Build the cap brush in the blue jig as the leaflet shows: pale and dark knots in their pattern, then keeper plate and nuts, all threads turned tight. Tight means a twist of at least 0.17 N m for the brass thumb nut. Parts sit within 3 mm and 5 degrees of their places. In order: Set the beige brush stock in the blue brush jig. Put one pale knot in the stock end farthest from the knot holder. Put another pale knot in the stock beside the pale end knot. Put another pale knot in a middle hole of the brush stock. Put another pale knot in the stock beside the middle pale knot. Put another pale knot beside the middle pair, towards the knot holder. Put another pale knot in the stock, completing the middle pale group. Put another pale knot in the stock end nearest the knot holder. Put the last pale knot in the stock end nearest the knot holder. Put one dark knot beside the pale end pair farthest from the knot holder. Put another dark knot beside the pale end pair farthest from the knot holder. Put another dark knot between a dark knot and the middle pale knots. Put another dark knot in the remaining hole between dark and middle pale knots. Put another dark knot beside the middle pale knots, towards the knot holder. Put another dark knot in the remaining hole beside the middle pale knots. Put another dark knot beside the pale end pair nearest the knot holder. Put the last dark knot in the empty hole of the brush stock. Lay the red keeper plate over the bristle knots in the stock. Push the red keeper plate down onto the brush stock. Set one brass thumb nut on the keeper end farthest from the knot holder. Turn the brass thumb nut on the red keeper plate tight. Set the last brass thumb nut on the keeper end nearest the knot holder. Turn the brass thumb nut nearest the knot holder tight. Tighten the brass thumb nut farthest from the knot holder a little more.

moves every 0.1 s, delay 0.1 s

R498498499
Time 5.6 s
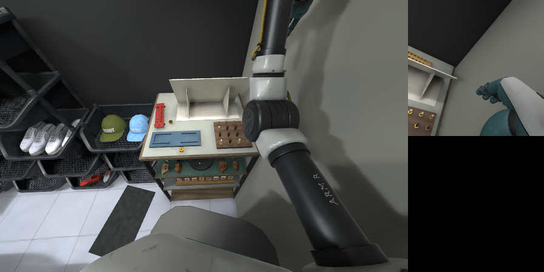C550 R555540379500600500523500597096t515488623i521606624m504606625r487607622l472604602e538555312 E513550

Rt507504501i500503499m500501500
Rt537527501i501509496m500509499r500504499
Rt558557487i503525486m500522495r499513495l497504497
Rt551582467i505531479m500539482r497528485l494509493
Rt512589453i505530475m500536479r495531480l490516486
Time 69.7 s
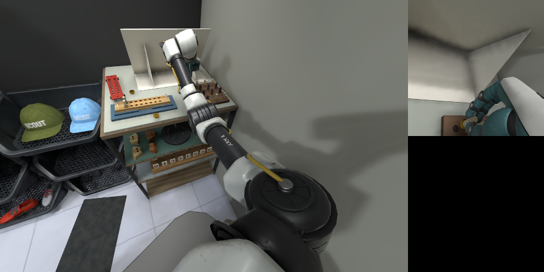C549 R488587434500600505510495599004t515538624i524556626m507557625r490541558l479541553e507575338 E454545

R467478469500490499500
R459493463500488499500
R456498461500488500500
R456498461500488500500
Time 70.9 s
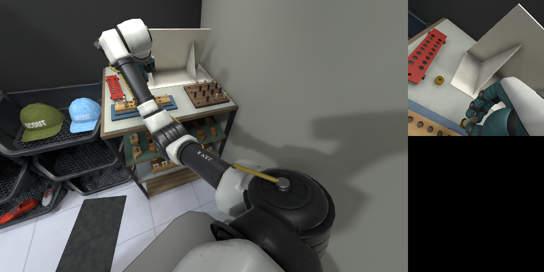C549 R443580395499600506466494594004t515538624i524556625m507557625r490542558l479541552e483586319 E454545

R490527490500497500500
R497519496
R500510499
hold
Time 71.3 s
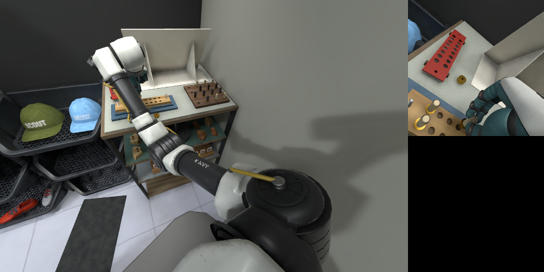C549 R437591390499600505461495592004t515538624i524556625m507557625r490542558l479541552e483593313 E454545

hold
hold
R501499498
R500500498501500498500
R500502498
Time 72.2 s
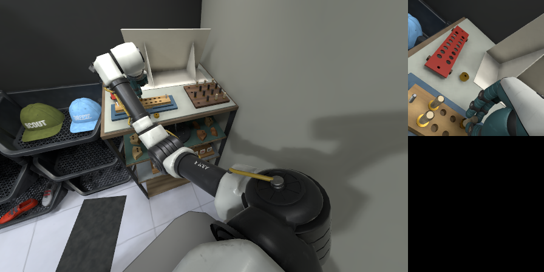C549 R437594390501600506460495591004t515538624i524556625m507557625r490542558l479541552e483594312 E454545

R500504498
R500503498
hold
R500499499
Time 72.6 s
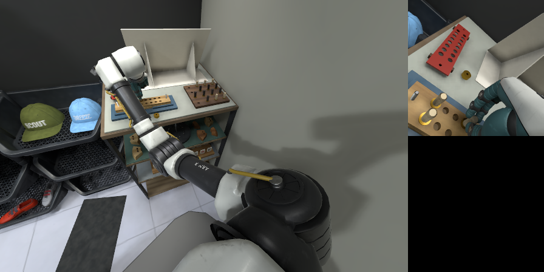C549 R437595390501600506460494591004t515538624i524556625m507557625r490542558l479541552e483595312 E454545

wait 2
Rt501506498i499497499
Rt501502500i500499500m500499500
Rt500499500i500501500m500501500
Rt500497500i500503500m500503500
Rt500495500i500505500m500505500
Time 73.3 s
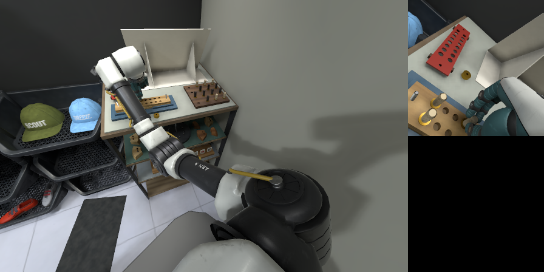C549 R437595390501600506460495591006t515537625i524557625m507558625r490542558l479541552e483595312 E454545

Rt500494500i500506500m500506500r500498503l500499502
Rt500496500i500504500m500503500r500499504l500500503
Rl500500503
R500496498r500500502l500500503
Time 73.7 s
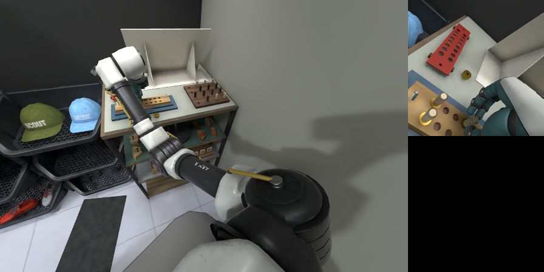C549 R437596390501600506460495591017t515531625i524563625m507563625r490541561l479541555e483595312 E454545

R501486498r500500502l500499502
R502473500501501500500
R515470510501504500500r500500502l500500502
R530477522500507500500r500500502l500500502
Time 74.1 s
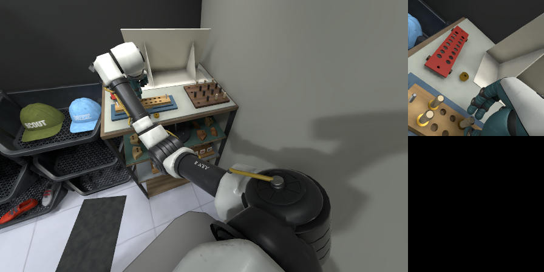C549 R437591390501600507460494592017t515531624i524563625m507563625r490541563l478540557e482593313 E454545

R542488531500509501500
R546495535500510501500r500500502
R548500535500511501500l501499501
R547500535500511501500
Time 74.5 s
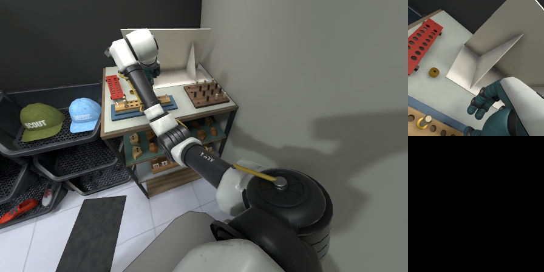C549 R454586403501600506473494596017t515531624i524563625m507563625r490541565l478540559e493589325 E454545

R547500535500511501500
R547500535500511500500
R547500535500511500500
R547500535500511501500
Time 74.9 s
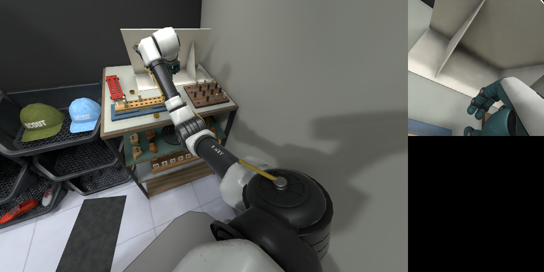C549 R472587417501600505487495599017t515531624i524563625m507563625r490541566l479539560e504586333 E454545

R548500535500511501500
R547500534501511501500
R545503533501511500500
R540507530501510500500
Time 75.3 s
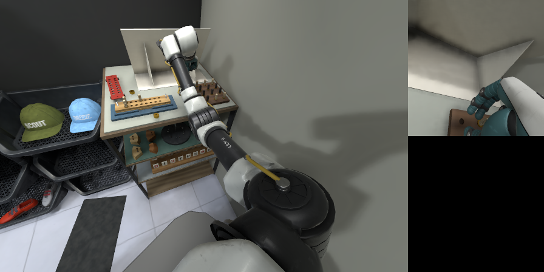C549 R489588430501600505501495600017t515531624i524563625m507563625r490541566l479539560e511581338 E454545

R529513521500507500500
R515518510
R504514501
hold
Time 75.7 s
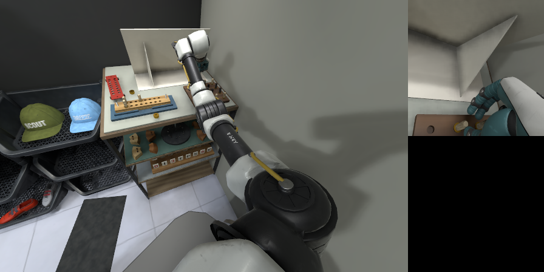C549 R501593440501600504511496599017t515531624i524563625m507563625r490541566l479539560e515576341 E454545

hold
hold
hold
R499508498t500505500i500495500m500496500
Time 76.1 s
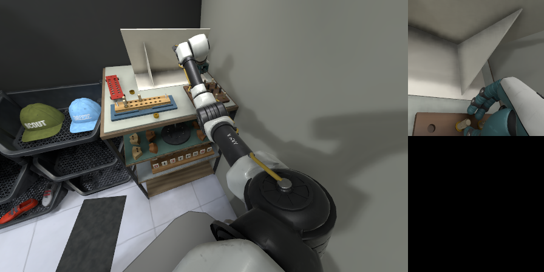C549 R501595440501600505511495599017t515531624i524563625m507563625r490541566l479539560e516578340 E454545

R499517498
R499515498t500505500i500495500m500495500
R500505498t500505500i500495500m500495500
Rt500505500i500495500m500495500
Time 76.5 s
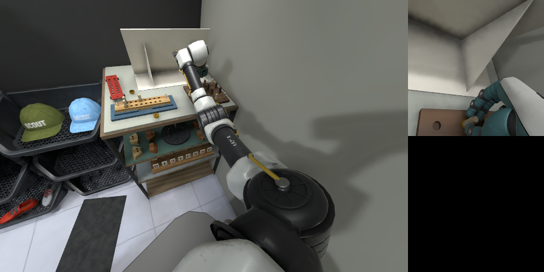C550 R501600440501600505511495599007t515536625i524557626m507558625r490541566l479539560e517581339 E454545

Rt500500499i500495500m499500500
Rt500504498i499499499m500499499
Rt501509497i499498498m500497498r500500498l500500498
R501496499t501507498i499499499m500497499r500500497
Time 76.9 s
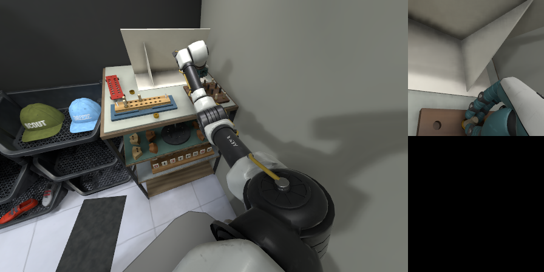C549 R501600440501600505511495599005t515537624i524556625m507557625r491541566l479539559e517581339 E454545

R500494498l500500497
R500492498r499500497
R500491498t500504499i499497499r499500497l500500498
R500488498l500501498
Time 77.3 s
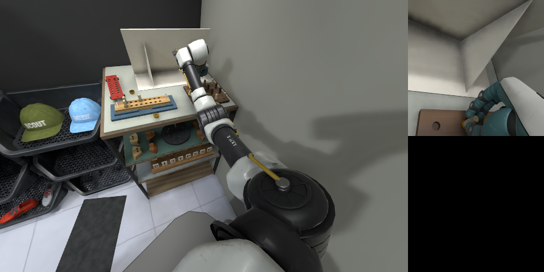C549 R501598440501600505511495599004t515538624i524556626m506557625r490540562l479539556e516580340 E454545

R500485498
R500476498t501505499r500501499
R499468497
R492460490501498500500
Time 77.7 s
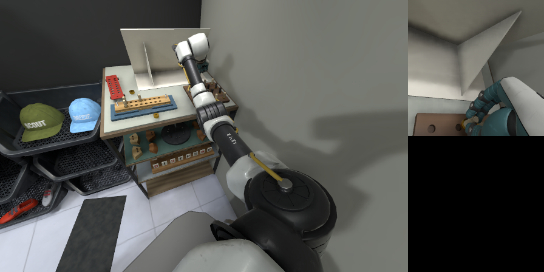C549 R501590439501600505511495599004t515537624i523556625m506557625r490541560l478540555e515575341 E454545

R482461481500496500500
R470472471500493500500
R461486463500491500500
R457498459500489500500
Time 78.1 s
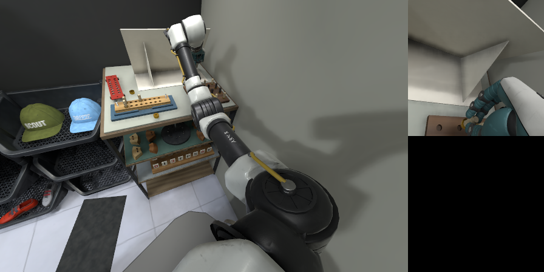C549 R490580430500600506502494600004t515537625i523556625m506557625r490541560l478540555e510577339 E454545

R455499458500489500500t501506498r500501499l500500499
R455499458499489500500t501507498i500497499m500497499
R456499458499490500500m500496498r500501498l500501498
R456498458499489500500
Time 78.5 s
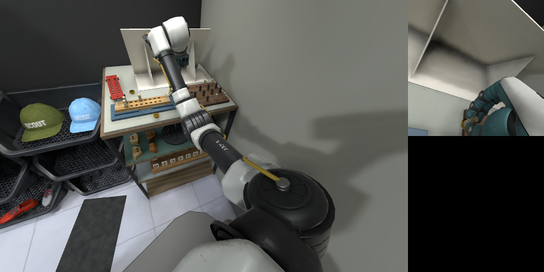C549 R473580414500600505488495599004t515538624i524556625m506557625r490542559l478541554e502585332 E454545

R456499459500489500500t500506498
R456498459500489500500t500504499i499498499m500497499l501500500
R456499459499490500500r500500501
R456498459499490500500l501499501
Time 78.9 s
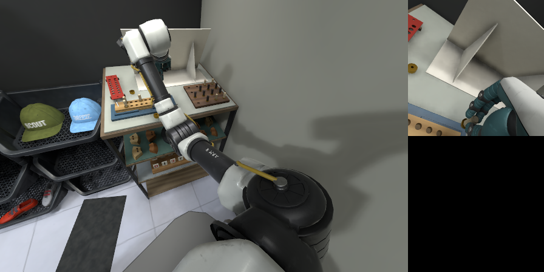C549 R456580398499600505474495596004t515537625i524556625m507557625r490542558l479541553e491589323 E454545

R457500460500490500500
R464510465500491500500
R473521473500493500500
R485526485500496500500
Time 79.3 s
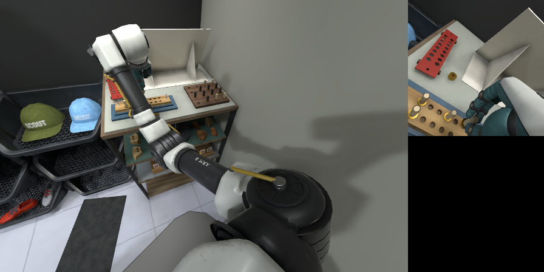C549 R442583386499600505463495593005t515537625i524556625m507557625r490542559l479540554e483590315 E454545

R495523494
R500514499
R501505499
hold
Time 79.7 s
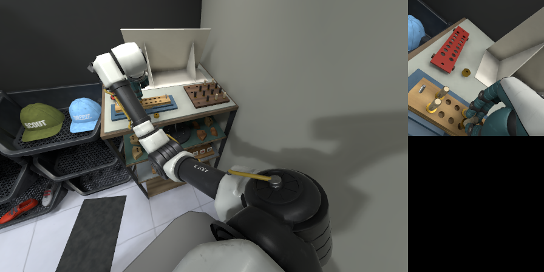C549 R440591384499600505461495592005t515537625i524556625m507557625r490542559l479540554e483597310 E454545

hold
R499499498
R499500498500500498500
R499502498501500497500
R499503498
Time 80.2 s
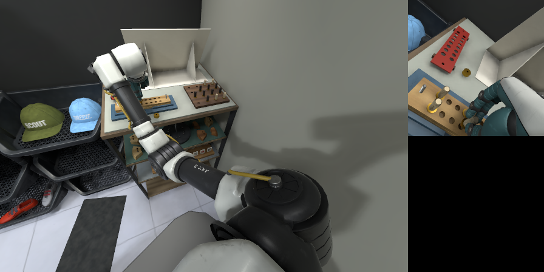C549 R440592384500600505461496592005t515537625i524556625m507557625r490542559l479540554e482596309 E454545

R500504498501500499500
R500504498
R500504498
R500505499
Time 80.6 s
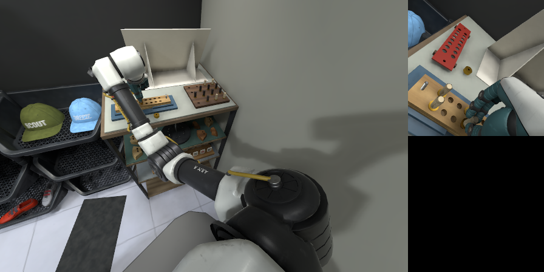C549 R439594384502600506461495592005t515537625i524556625m507557625r490542559l479540554e483598308 E454545

R500504499
hold
hold
Ri500499500m499498499
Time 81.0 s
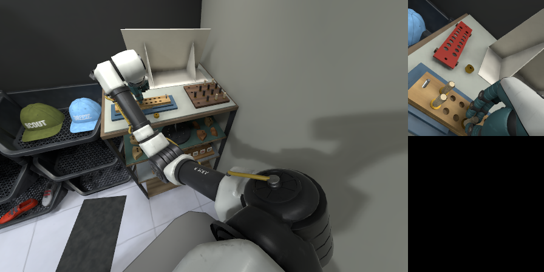C549 R439596384502600506461495592005t515537625i524556625m507557625r490542559l479540554e483599308 E454545

Rt500502500m500499500
Rt500499500i500501500m500501500
Rt500497500i500503500m501503500
Rt500495500i500505500m500505500
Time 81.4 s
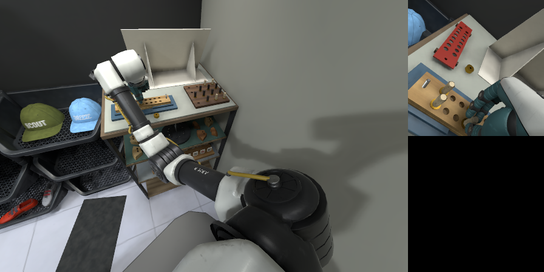C549 R439596384502600506461495592006t515536625i524557625m506558626r490542559l479540554e483599308 E454545

Rt500494500i500506500m500506500r500500502l500500502
Rt500496500i500504500m500506500r500498503l500498503
Rm500505500r500498504
Rr500498503l501499503
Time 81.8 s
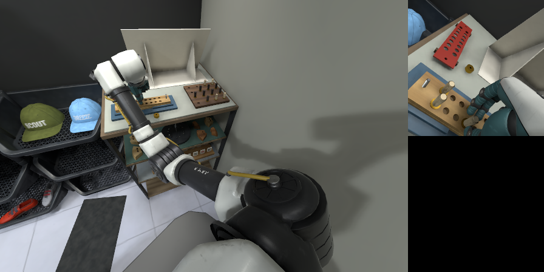C549 R439596384502600506461495592017t515531625i524562625m506562625r490541562l478539556e483599308 E454545

R500487499r500500502l500501503
R502474499r500500502l500500502
R516469503500503500500m500500501r500500502l500500501
R534476508500507500500m500498501r500500502
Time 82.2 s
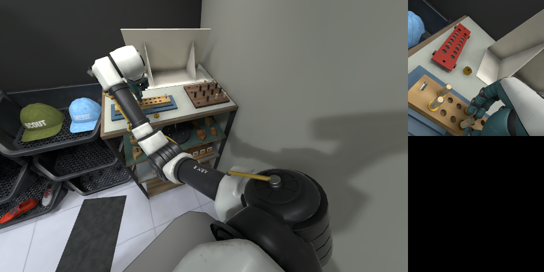C549 R440590384501600506461495592019t515531625i524563625m506565625r490540565l478539559e482595311 E454545

R549487513500511500500m500498500
R554494515500512501500
R557499516500513501500
R556500516500513500500
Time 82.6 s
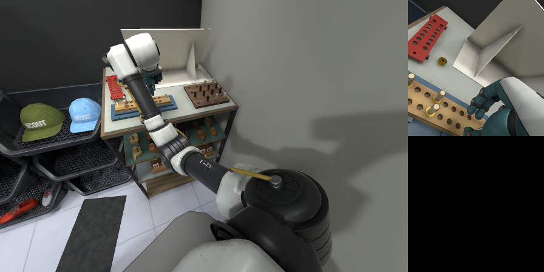C549 R456586389501600506472495596018t515530625i524563625m506563625r490540566l479539559e490597317 E454545

R556500515500513500500
R556500515500513500500
R557500515500513500500
R557500516500513500500
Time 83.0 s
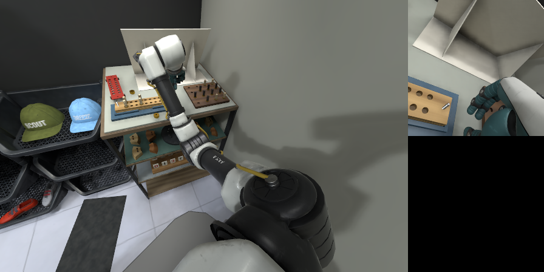C549 R481586396502600505492495600018t515530625i524563625m506563625r490540566l479539559e512600327 E454545

R557500516501512501500
R557500516501512501500
R556500515500513501500
R556499515500513500500
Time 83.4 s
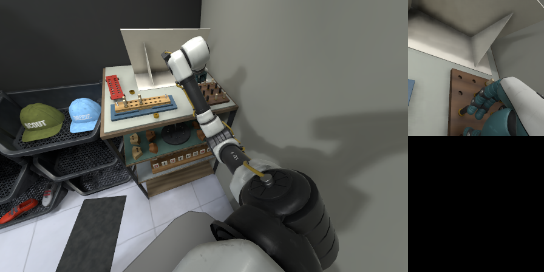C549 R503587403501600506509494599018t515530625i524563625m506563625r490540566l479539559e537598333 E454545

R554502515500512500500
R550506514500511500500
R536513509500508501500
R518518504501505501500
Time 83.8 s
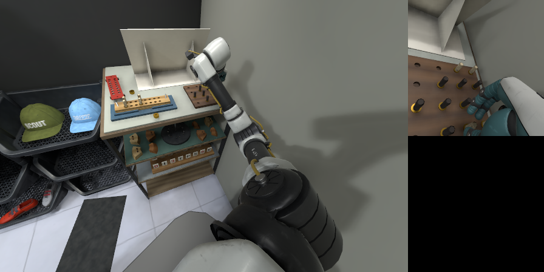C549 R524590409502600505525495597018t515530625i524563625m506563625r490540566l479539559e560590333 E454545

R505515500
hold
hold
hold
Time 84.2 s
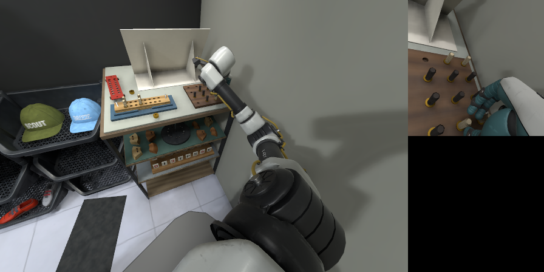C549 R527595410501600505528494596018t515530625i524563625m506563625r490540566l479539559e565590331 E454545

hold
R501508500t500506500i500495500m500495500
R501516500
R501514500t500506500i500495500m500495500
Rt500506500i500494500m500495500
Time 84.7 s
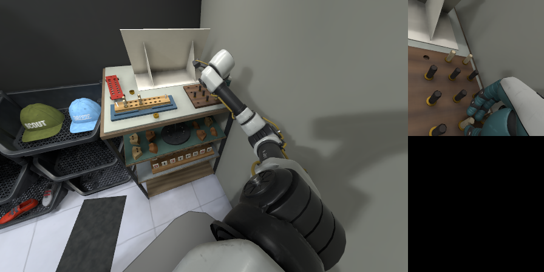C549 R527599410501600505528494596009t515535625i524559626m506559625r490540566l479539559e566591330 E454545

R500499499t500505500i500495500m500495500
Rt500500499i500494500m500499500
Rt500506498i499498499m500498499r500500499
Rt501510496i499497498m500497498r500500497l501501498
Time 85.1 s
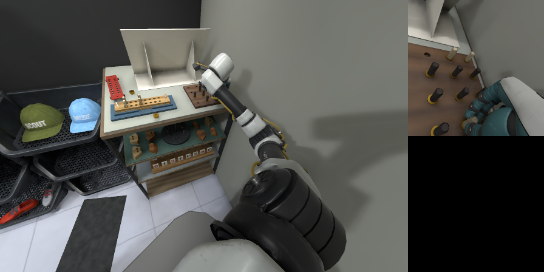C549 R527600411501600506528494596005t515536625i525554626m507557626r490540566l479539559e567591330 E454545

R500497499i499499498
R500495498t501508498r500500497l501500497
R499492498i499497499r500500497l500500498
R499490498m499496498r500500497l500500498
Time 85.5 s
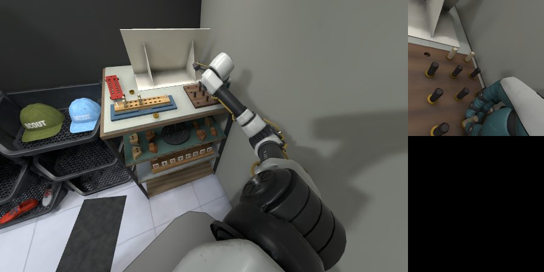C549 R527599411501600505528494596004t515538624i524556625m507557626r490540563l479539557e566591330 E454545

R500488499r500500497l500500498
R500485499
R500476499r500501498l500501498
R497467498500499500500
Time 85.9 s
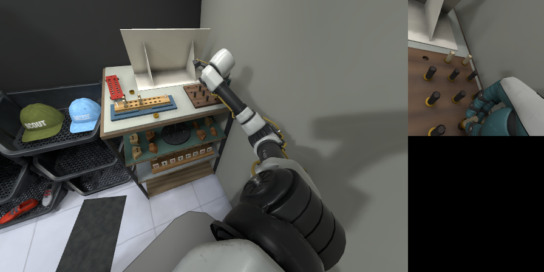C549 R527595411501600505528494596003t515538625i524556626m506557625r490540560l479539554e564589332 E454545

R487461496500497500500i499496498
R472462493500494500500r499501499l500501499
R456474489500490499500
R445488487500487499500
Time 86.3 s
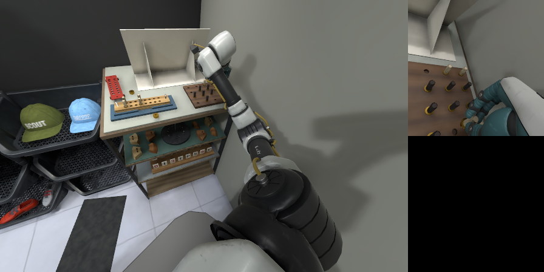C549 R520581409501600505523495597003t515538625i524556625m506557625r490541558l478541553e544591336 E454545

R441497486500486500500
R440498485500486500500
R440498485500486500500
R440499485500486500500
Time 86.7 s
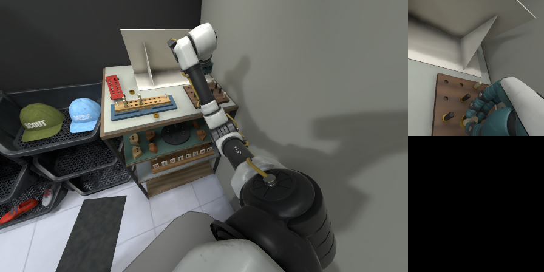C549 R497580404500600505504495600003t515538625i524556625m506557625r490541558l478541552e520594333 E454545

R440499486500486500500
R440499486501487501500
R440498486501487501500
R440498486500486501500
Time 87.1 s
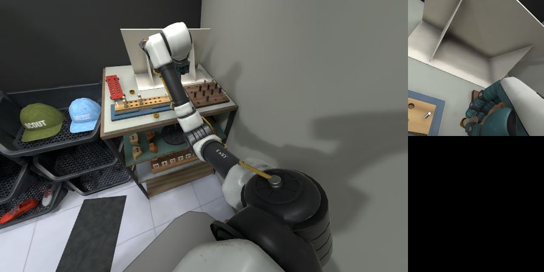C549 R473580399499600506485494599003t515538625i524556625m506557625r490541558l478541552e500593327 E454545

R440498486500486500500
R443500486500486500500
R449509487501488500500
R461520490501491501500
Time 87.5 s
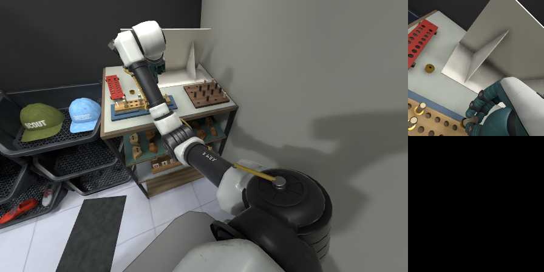C549 R450581394498600505467495594003t515538625i524556625m506557625r490541558l478541552e487589320 E454545

R477526494500495501500
R492524497
R500515498
Rt500508497i499497499r500501499
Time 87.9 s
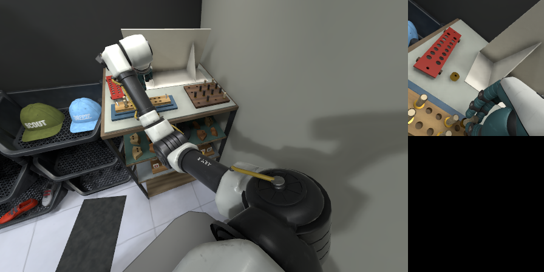C549 R442590392498600505461495592003t515538625i524556625m506557625r490541558l478541552e486594316 E454545

hold
hold
R499498498500500499500
R499499498501500498500
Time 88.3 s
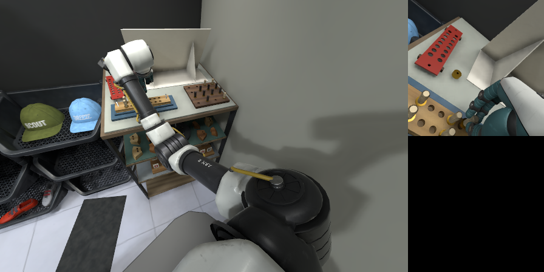C549 R442591392497600505461494592003t515538624i524556625m506557625r490542557l478541552e486594316 E454545

R499500498501500497500
R499500498501500497500
R499501498501499497500
R499502498
